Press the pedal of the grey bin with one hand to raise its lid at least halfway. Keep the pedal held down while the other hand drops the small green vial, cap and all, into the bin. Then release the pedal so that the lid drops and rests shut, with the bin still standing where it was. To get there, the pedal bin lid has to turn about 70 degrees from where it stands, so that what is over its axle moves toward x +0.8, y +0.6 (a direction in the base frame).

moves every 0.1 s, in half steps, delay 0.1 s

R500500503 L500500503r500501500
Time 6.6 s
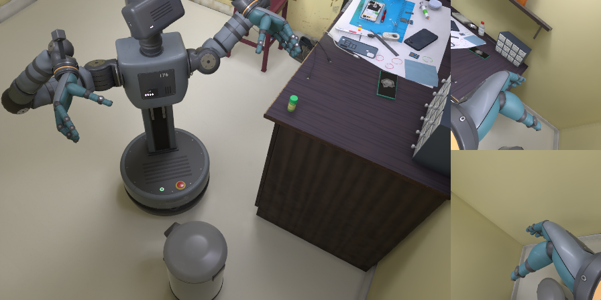C554 R425683399582530451446509416096t515488623i521606624m504606625r487607622l472604602e354715442 L544673460514543411403488480096t515512623i521394624m504394625r487393622l472396602e537690545

R501502502 L494504502503498500500t500494501i500506501m500506500r500506500l500504502
R502508503501498502500 L484510499503496500500t500489501i500511501m500512500r500512500l500509504
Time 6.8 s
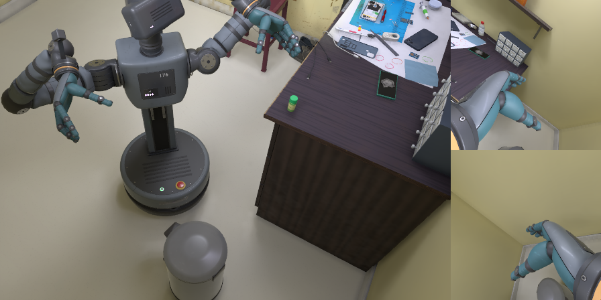C554 R425683400582530451446509416096t515488623i521606624m504606625r487607622l472604602e354715442 L544673460514543411403488479096t515512623i521394624m504394625r487394622l472396602e537690545

R508520504502496506500 L473520498508490501500t500489501i500512501m500512500r500512500
R511532504505494509500 L465534497514482502500t500487500i500512500m500512500r500512500
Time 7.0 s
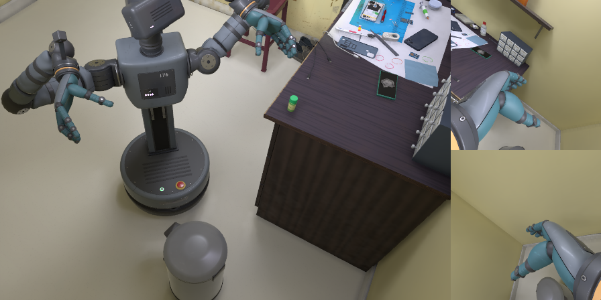C554 R425684400582531452447509416096t515488623i521606624m504606625r487607622l472604602e353715442 L542674460516545412403488477087t515504624i521403626m504402625r487402622l472402605e536689545

R516546505507490512500 L466546501517476502500t500495501i500502500m500501500r500506500l501505502
R519556505508488514500 L473554508518474504500t500481500i500509500m500505500r500505500l501506503
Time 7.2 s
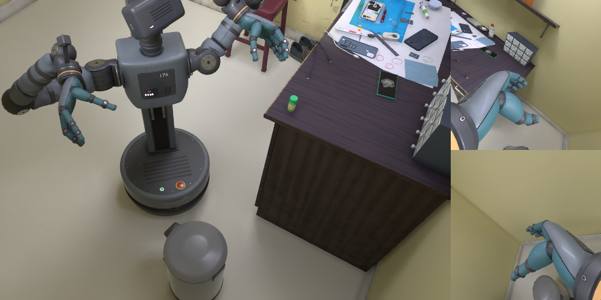C554 R427689400582535454449508415096t515488623i521606624m504606625r487607622l472604602e353716442 L538679460522550416406489468073t515497624i521410626m504408625r488408622l472404606e532684544

R522564508509488515500 L489560516518472507500t500497500i500503500m500504500r500503500l500506503
R522568508509488515500 L503562520516470505500t500490500i500506500m500504500r500503500
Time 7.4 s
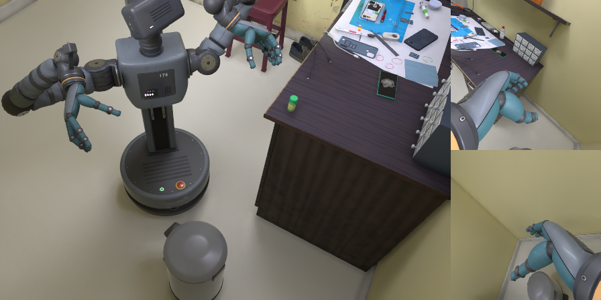C554 R429696401582541460452508413096t515488623i521606624m504606625r487607622l472604602e353718442 L536686461530556423410490458064t515490625i521412626m504409625r488411622l473408608e527680543

R523570507511488517500 L512564526515468503500t501477496i500514499m500510499
R522570506511488517500 L522564531514468505500t500504500i500499500m500502500
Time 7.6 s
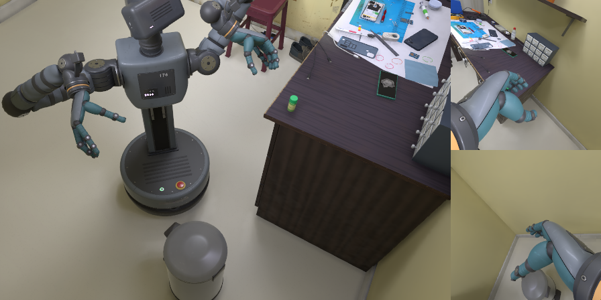C554 R432704402581548465456509411096t515488623i521606624m504606625r487607622l472604602e352720443 L537693464538561431416492447059t515488625i521415626m504412625r488412622l472411609e524677542

R521568507509488515500 L530566535515468506500i500496500
R519568508508488514500 L537568537514468505500
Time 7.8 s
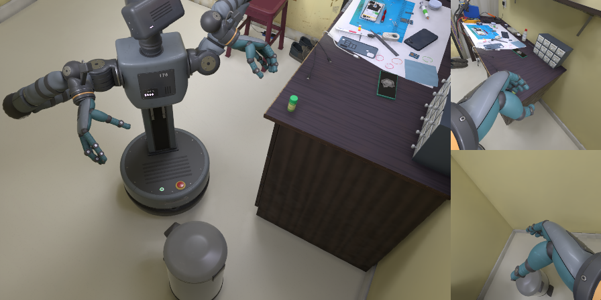C554 R434712402579554471459510409096t515488623i521606624m504606625r487607622l472604602e352722442 L540700467545565439423493436048t515480624i521419626m504416625r488413622l472411609e523676541

R518570507508488514500 L540570542511468504500
R518570507508488514500 L544570544509468505500m500499500
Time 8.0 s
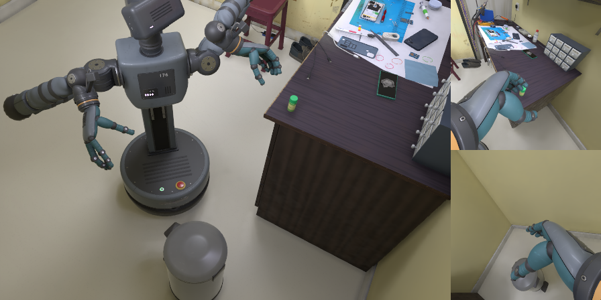C554 R436720403577559476463511408096t515488623i521606624m504606625r487607622l472604602e351724443 L545708472551569448432495427063t515492625i521414626m504414625r488413622l472411609e524675540

R515566506509490511500 L545570546511466507500
R513560507509490511500 L547570547511466507500
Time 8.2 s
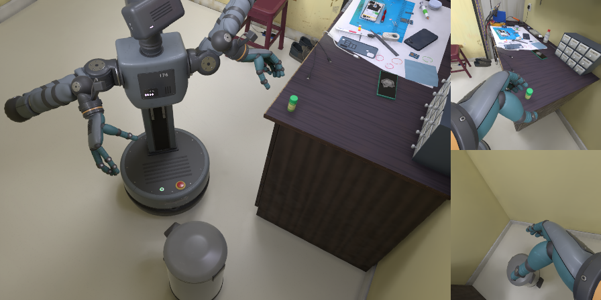C554 R438728404575564482467512406096t515488623i521606624m504606625r487607622l472604602e351726443 L550716477555572457441497419064t515493625i521413626m504414625r488413622l472411609e526676539

R512550506506492511500 L541564544509472505500
R509538505503494508500 L534552537505476504500
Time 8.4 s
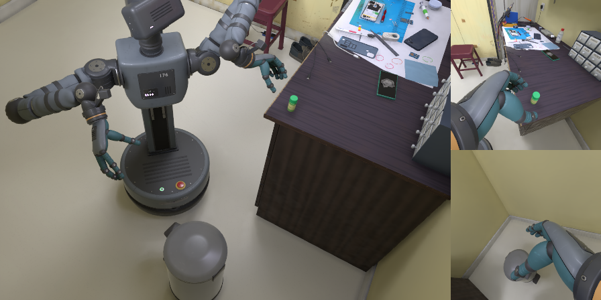C554 R439735405573567486470514406096t515488623i521606624m504606625r487607622l472604602e351727442 L555724482558575467452498412064t515493625i521413626m504413625r488413622l472411609e529678538

R505528504504496505500 L525536529502482503500
R501518502 L516522518502490503500
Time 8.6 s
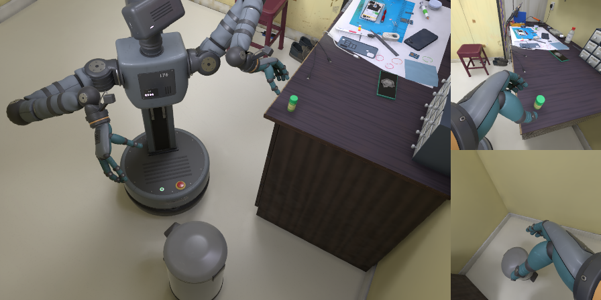C554 R440739405571569489471514405096t515488623i521606624m504606625r487607622l472604602e352729442 L559730486559576473459499409064t515493625i521413626m504413625r488413622l472411609e531679537

R501508502 L507512509501494502500
hold
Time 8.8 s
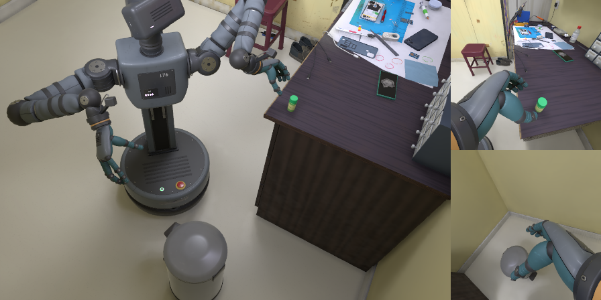C554 R441740405571570490472515405096t515488623i521606624m504606625r487607622l472604602e352729442 L561732488559577476462500407064t515493625i521413626m504413625r488413622l472411609e532680538

hold
hold
hold
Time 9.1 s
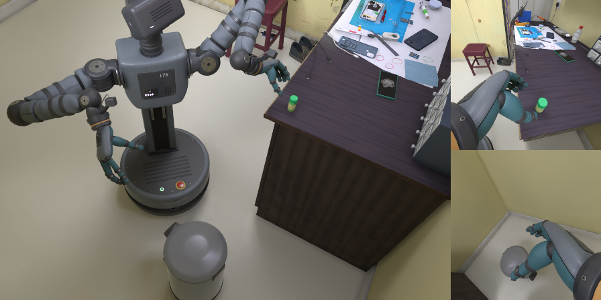C554 R441740405571570489471515405096t515488623i521606624m504606625r487607622l472604602e352729442 L561732488559577476463500407064t515493625i521413626m504413625r488413622l472411609e533680537

hold
R498498504 L500498503
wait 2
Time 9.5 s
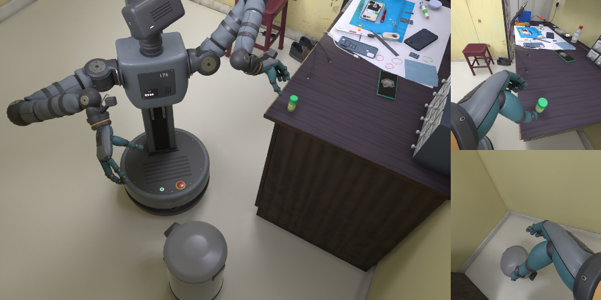C554 R441740405571570489471515405096t515488623i521606624m504606625r487607622l472604602e352729442 L561732488559577476463500407064t515493625i521413626m504413625r488413622l472411609e533681537

hold
L503508498
L509518495
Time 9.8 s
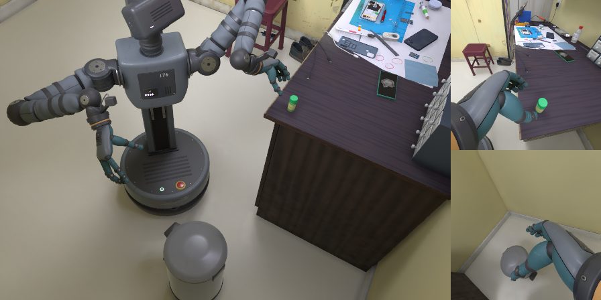C554 R440740405571570489471515405096t515488623i521606624m504606625r487607622l472604602e352729442 L561732488559577476463500407064t515493625i521413626m504413625r488413622l472411609e533681537

L518532491
L526542488t500499500i500502500m500503500r500503500l501501500
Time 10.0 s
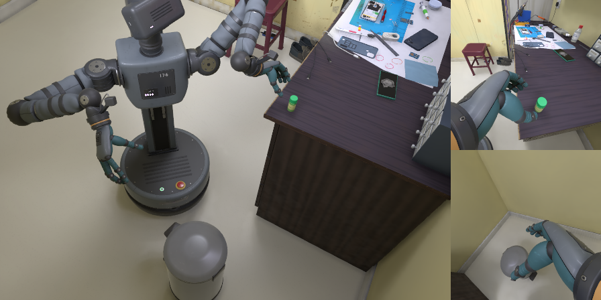C554 R440740405571570489471515405096t515488623i521606624m504606625r487607622l472604602e352729442 L562734487559577476463500407064t515493625i521413626m504413625r488413622l472411609e534681536

L530546487t500497500i500504500m500505500r500505500l501503500
L530544487i500504500m500505500r500505500l500503500
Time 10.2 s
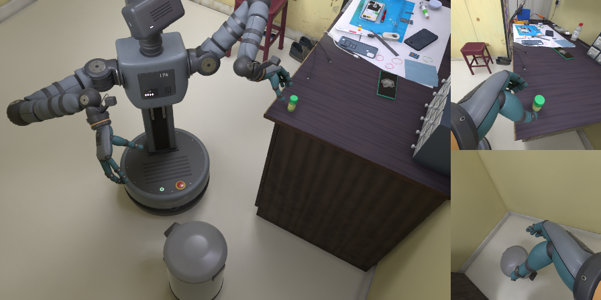C554 R440740405571570489471515405096t515488623i521606624m504606625r487607622l472604602e352729442 L564738486559577476463500407064t515493625i521414626m504414625r488413622l472411609e537682533

L527536489t500497500i500504500m500505500r500505500l500504500
R498500501500498500500 L521528494t500497500i500505500m500505500r500505500l500504500
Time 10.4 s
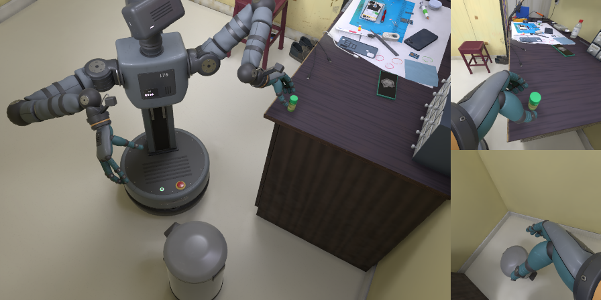C554 R441740405571570489471515405096t515488623i521606624m504606625r487607622l472604602e352729442 L568744484559577476463500407059t515491625i521417626m504418625r488417622l473414610e540684531

L512518496i500505500m500505500r500505500l500504500
L506510498t500497500i500505500m500505500r500505500l500503500
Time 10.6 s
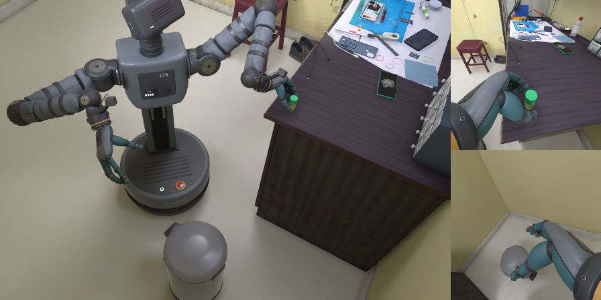C554 R441740405571570490472515405096t515488623i521606624m504606625r487607622l472604602e352729442 L571747483559577476463500407055t515490625i521419626m504420625r488420622l473417610e541685529

Lt500496500i500505500m500505500r500505500l500503500
Li500505500m500505500r500505500l500503500
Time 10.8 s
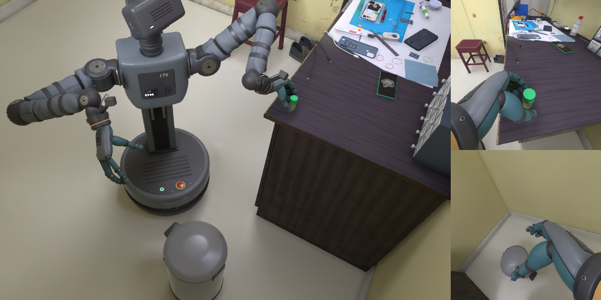C554 R441740405571570490472515405096t515488623i521606624m504606625r487607622l472604602e352729442 L572748483559577476463500407050t515488625i521422626m504423625r488423622l473419610e542686528

Lt500496500i500506500m500505500r500505500l500503500
Lt500495500i500506500m500505500r500505500l500503500
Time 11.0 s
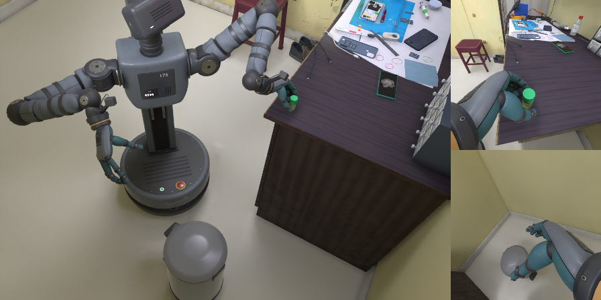C554 R440740405571570490472515405096t515488623i521606624m504606625r487607622l472604602e352729442 L572748483559577476463500407045t515486625i521425626m504426625r488426622l473421610e542686528

Lt500495500i500506500m500505500r500505500l500503500
Lt500495500i500506500m500505500r500505500l500503500
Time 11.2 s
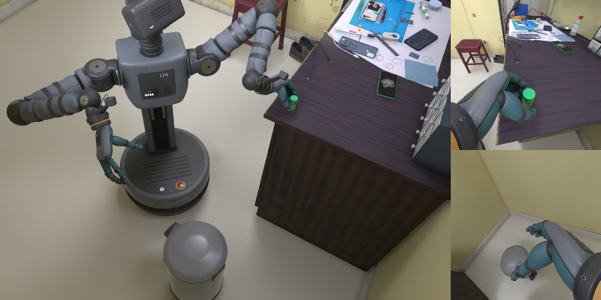C554 R440740405571570490472515405096t515488623i521606624m504606625r487607622l472604602e352729442 L572748483559577476463500407039t515484625i521429626m504429625r488429622l473422610e542686528

Lt500494500i500506500m500505500r500505500l500503500
Rt507504501i500503499m500501500 Lt500494500i500506500m500505500r500505500l500503500
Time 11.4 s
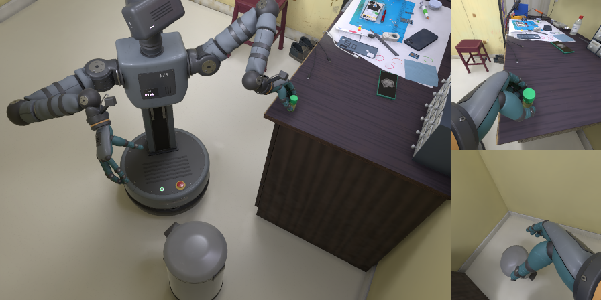C554 R440740405571570490472515405096t515488623i521606624m504606625r487607622l472604602e352729442 L572748483559577476463500407033t515481625i521432626m504432625r488432622l473424610e542686528

Rt537527501i501509496m500509499r500504499 Lt500494500i500506500m500505500r500505500l500504500
Rt558557487i503525486m500522495r499513495l497504497 Lt500493500i500506500m500505500r500505500l500504500
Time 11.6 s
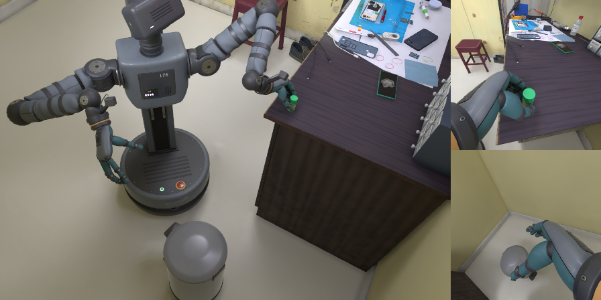C554 R440740405571570490472515405096t516489623i521606624m504606625r487607622l472604602e352729442 L572748483559577476463500407026t515477625i521436626m504436625r488435622l473426610e542686528

Rt552583467i505531479m500539482r496528485l494509493 Lt500493500i500506500m500505500r500505500l500504500
Rt513589453i505531475m500536479r495531480l490516486 Lt500496499i500502499m500501499r500507500l500506500
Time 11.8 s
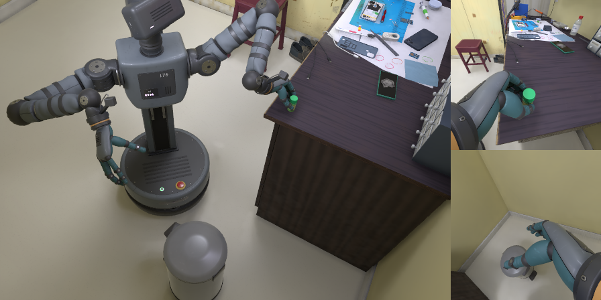C554 R440740405571570490472515405090t549510624i522614621m504616624r487611620l471605602e352729442 L572748483559577476463500407021t515475625i521439626m504438626r488438622l473429610e542686528

Rt487564462l491516485 Lt500493498i500503499m500501499l500511500
Ri501503496m501507493l494508492 Ll500512500
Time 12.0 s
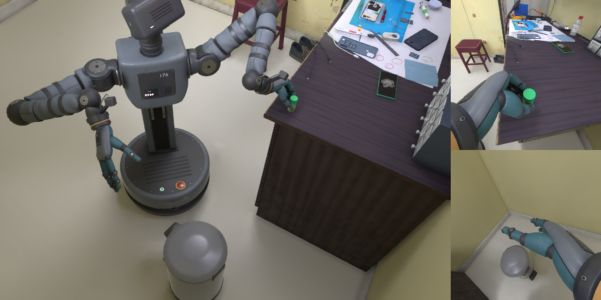C554 R440740405571570490472515405057t580568596i526637605m504643611r484632609l467610598e352729442 L572748483559577476463500407020t516474626i521440626m504439626r488441622l472431610e542686528

Rt488511494i500499501m501499501r500503497l497503497 Lt500494498i500503499
Rt495497506i501489511m500474517r501489509l499499500 Lm500502499
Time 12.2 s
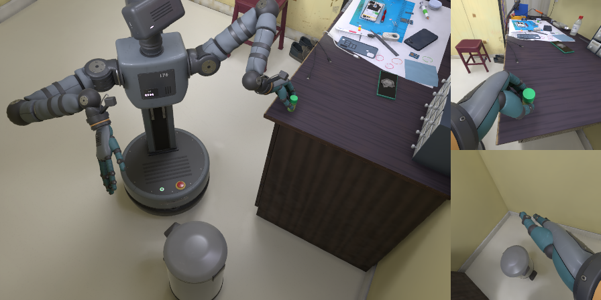C554 R440740405571570490472515405034t564598577i527643598m504651604r482642601l462618591e352729442 L572748483559577476463500407020t515473625i521439626m504438626r488445622l472439610e542686528

Rt491490513i502483513m500417515r504440521l502475513 Lt500495499
Rt483483516i503481514m501394474r507401493l511433505
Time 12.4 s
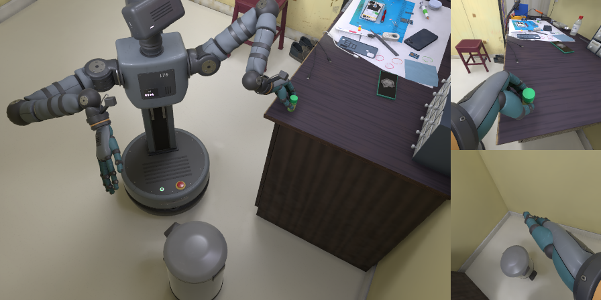C554 R440740405571570490472515405027t559600578i526638603m505645609r483640602l461618592e352729442 L572748483559577476463500407020t515473624i521439626m504438626r488445622l472443610e542686528

Rt476482512i502479512m501418446r506411452l516422472
Rt482488505i501489506m501467448r505453439l513446453
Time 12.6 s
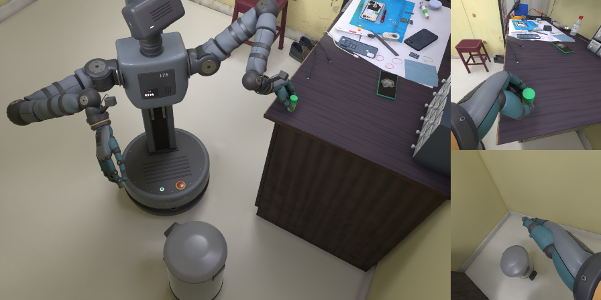C554 R440740405571570490472515405000t552591589i528625614m504572620r485585621l466590606e352729442 L572748483559577476463500407020t515474625i521439626m504438625r488445622l472443610e542686528

Rt490494501i500490504l507483458
Rt498497501m500500493l503500484
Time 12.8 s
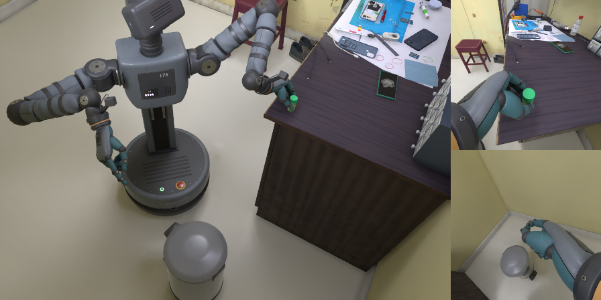C554 R440740405571570490472515405000t536582594i529614620m505539574r490537572l476537574e352729442 L572748483559577476463500407020t515474625i521439626m504438625r488445622l472443610e542686528

Rm500501495r500500496l501501494
Rt500498501l500501497 Lt501491498i499505498m500503499
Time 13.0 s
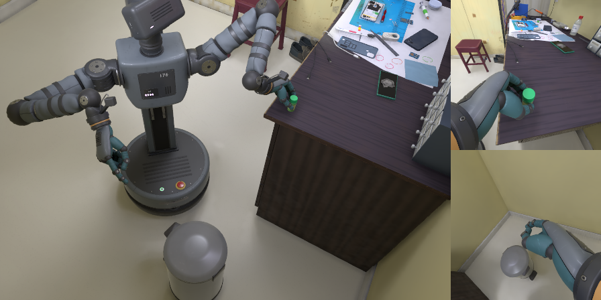C554 R440740405571570490472515405000t533580594i529611621m505539568r490538560l478537558e352729442 L572748483559577476463500407020t515474625i521439626m504438625r488445622l472443610e542686528

R501502502t500499500l500500498 L500492500500502500500t501485496i499508497m500504498
R501508502501500502500t499499500m500500499l500500498 L498482497500506500500t501483495i499509497m500505498
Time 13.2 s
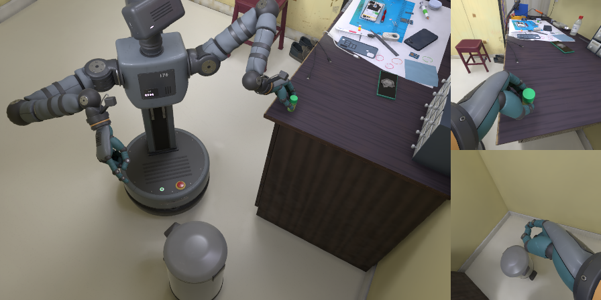C554 R440740405571570490472515405000t534579595i529610621m505540565r490538559l478537556e352729442 L572748483559577476463500407020t515474625i521440626m504438625r488445622l472443610e542686528

R502520503502498503500 L493474485500514500500t501483495i500510497m500506498
R504532505502496506500 L487470470500524500500
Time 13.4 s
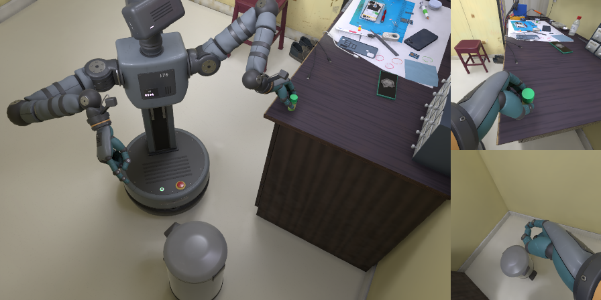C554 R441741405571570490472515405000t533578595i529610621m505540564r490537559l478537555e352729442 L572747482559577475461500408018t515472624i521440625m504438625r488445622l472443610e541685529

R508544507503492508500e502506499 L479472456501530502500t501484496
R511556507506492508500 L474478447501534502500
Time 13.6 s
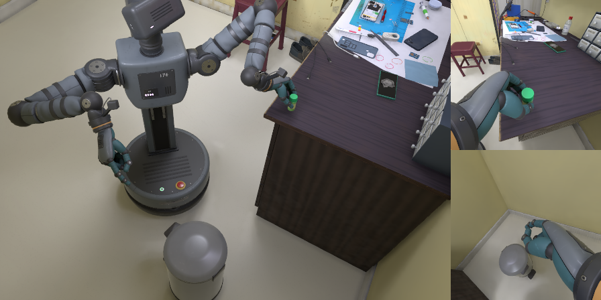C554 R441745406569572492473515405000t533578595i529610621m505540564r490537559l478537554e352730442 L570743479556577470453500412018t515472624i521440626m503438625r488445622l472443610e540685530

R510564510507492509500 L470486442498536501500
R510566513507490509500 L466492440498536501500
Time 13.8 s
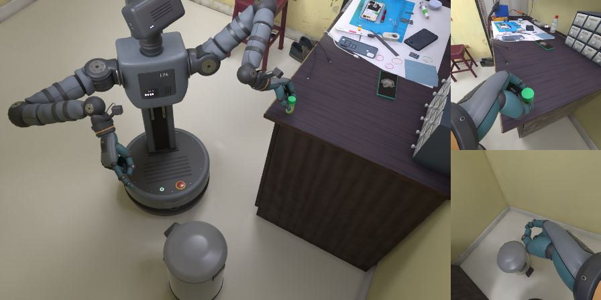C554 R442751407567574496476517404000t533578595i529610621m505540564r490537559l478537554e352731442 L567741472551578464442500418018t515472624i522440626m503438625r488445622l472443610e540684529

R510568513506490508500 L465494441500536503500
R508568514505492509500 L463496443500536503500
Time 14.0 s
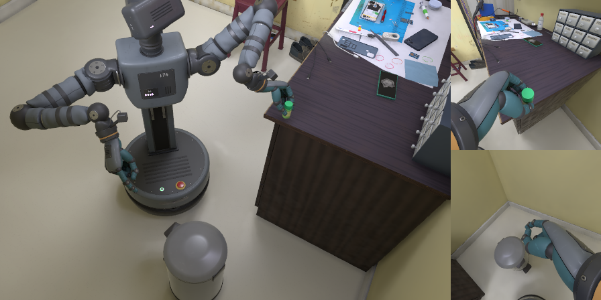C554 R444759408564576501479519404000t533578595i529610621m505540564r490537559l478537554e353734441 L563740465545578457432499427018t515472624i522440626m503438625r488445622l472443610e541683527

R508568517505492509500 L459498443498536501500
R509568518506490508500 L456498443498536501500
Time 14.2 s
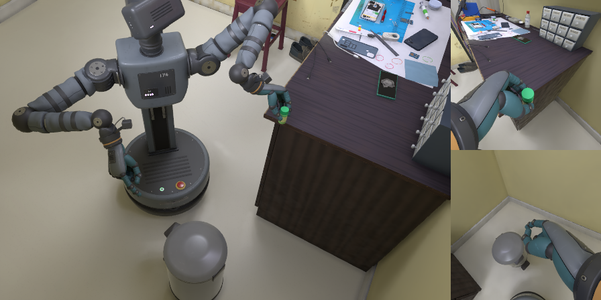C554 R445766409562579504481520404000t533578595i529610621m505540564r490537559l478537554e354736441 L559740458538578451422499437018t515472624i522440626m503438625r488445622l472443610e541683525

R507566519506490508500 L454498444500536503500
R506566521506490508500 L453498445500536503500
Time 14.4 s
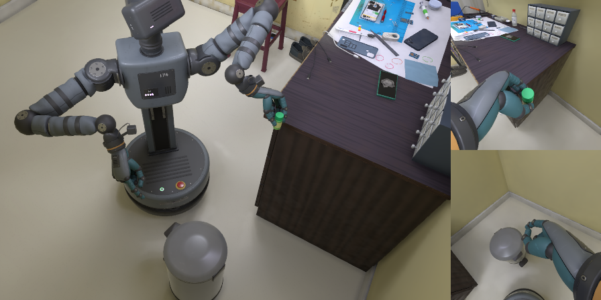C554 R446774411559580509484522404000t533578595i529610621m505540564r490537559l478537554e355739440 L554740452531578446414498448018t515472624i522440626m503438625r488445622l472443610e541682522

R504566522506492508500 L452498448498536501500
R504566525506492508500 L449500451498536501500
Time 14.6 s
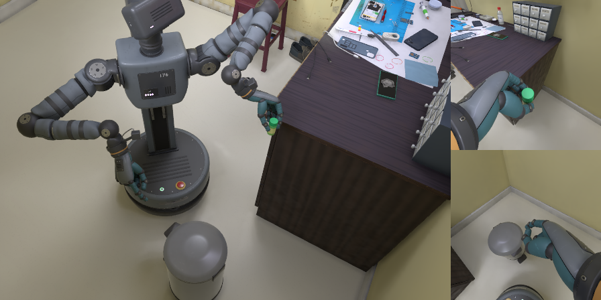C554 R446782414556582513488524404000t533578595i529610621m505540564r490537559l478537554e355742440 L548740445522579443408497460018t515472624i522440626m503438625r488445622l472443610e540681519

R504566525506490508500 L445500452498536501500
R504566525505490509500e512520496 L443498453498538501500e509510473
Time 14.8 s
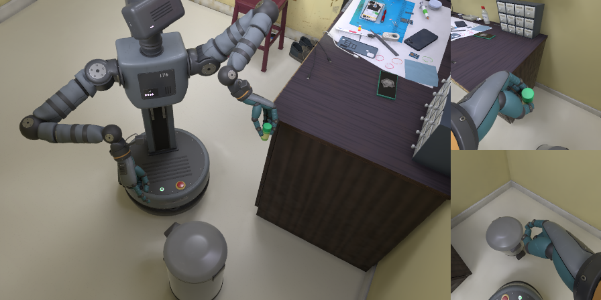C554 R447789417553583517490526404000t533578595i529610621m505540564r490537559l478537554e356745440 L543740439514579440404497473018t515472624i522440626m503438625r488445622l472443610e540681517

R504564528505490509500 L440496455500536503500e513514475
R504562528506488508500 L440498458500536503500
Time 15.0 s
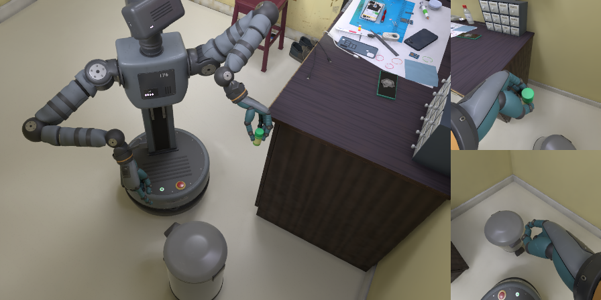C554 R447797419549584520493527404000t533578595i529610621m505540564r490537559l478537554e358747440 L536740434505579438401497488018t515472624i522440626m503438625r488445622l472443610e541681514

R500558526505490506500 L435496459497536502500
R500552523504490505500 L432494461497536502500e495496471
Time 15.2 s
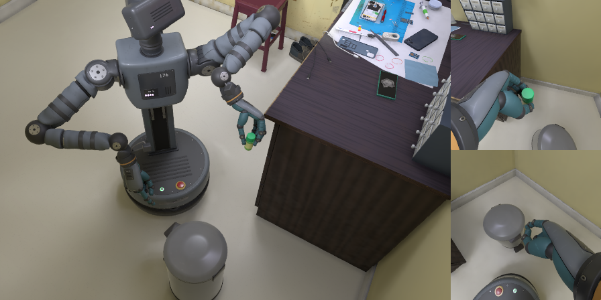C554 R447804422546585525496530405000t533578595i529610621m505540564r490537559l478537554e359750440 L529740429496579438400496501018t515472624i522440626m503438625r488445622l472443610e541682511

R500544520504492505500 L436496469498532501500e504506466
R501534517502494503500 L445496474498526501500e505508471
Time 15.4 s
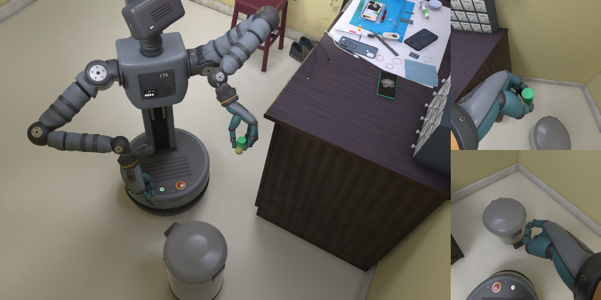C554 R447810425543586528499531405000t533578595i529610621m505540564r490537559l478537554e360752440 L521739424487578439401495515018t515472624i522440626m503438625r488445622l472443610e540681508

R500524513502496503500 L459496483498520501500
R501514507501496502500 L473496491500514500500
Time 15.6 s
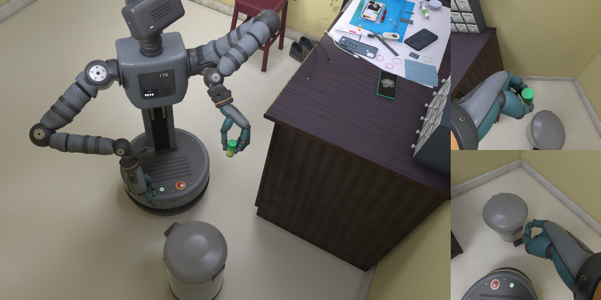C554 R447814427541586530501532405000t533578595i529610621m505540564r490537559l478537554e360754441 L514739421481578440403495525018t515472624i522440626m503438625r488445622l472443610e541682504

R501508504 L485498497
L494498499498502501500
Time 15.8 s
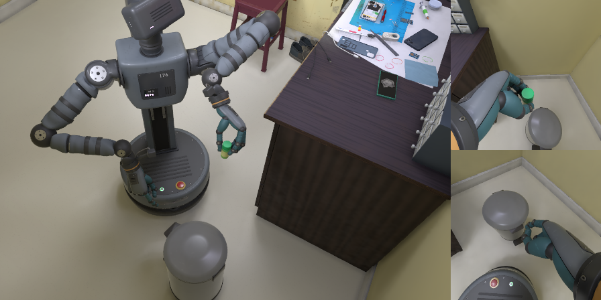C554 R447816428540586531502533406000t533578595i529610621m505540564r490537559l478537554e361755441 L511739420477578442405495530018t515472624i522440626m503438625r488445622l472443610e540681503

hold
hold
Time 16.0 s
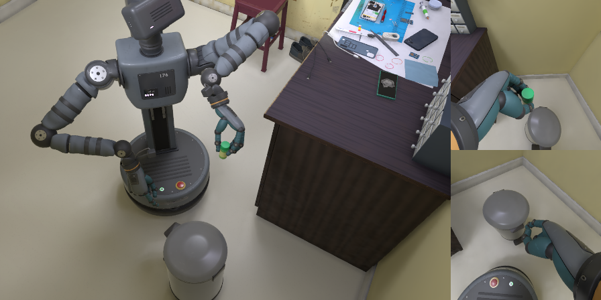C554 R447816428540586531503533406000t533578595i529610621m505540564r490537559l478537554e361755441 L510738420477578441405495531018t515472624i522440626m503438625r488445622l472443610e540681503

hold
hold
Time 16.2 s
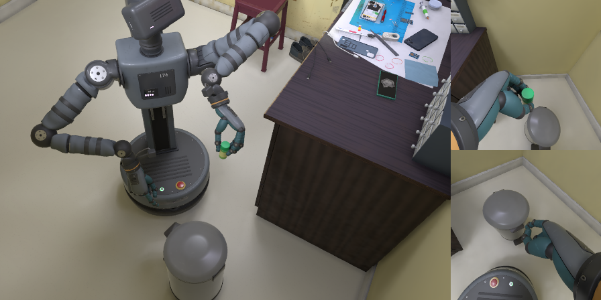C554 R447816428540586531503533406000t533578595i529610621m505540564r490537559l478537554e361755441 L510738420476577441405495531018t515472624i522440626m503438625r488445622l472443610e540681503

R498500501 L500502503
R498506501e502506499 L500506503i499511496m501507497e500508497
R498514501e502514499 L501512502e500516497
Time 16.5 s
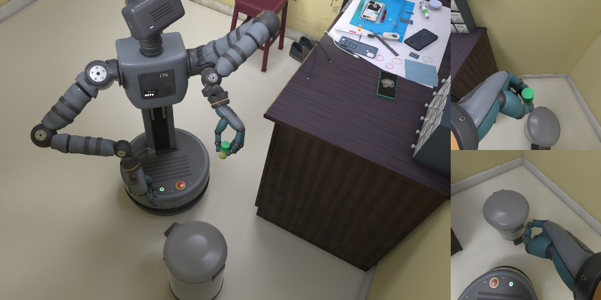C554 R447816428540586531503533406000t533578595i529610621m505540564r490537559l478537554e361755441 L510739420476577441405495531018t515472624i522440626m503438625r488445622l472443610e540681503

R500518500e502520499 L501518502e500522497
R500524500e502526499 L500524503e499526498
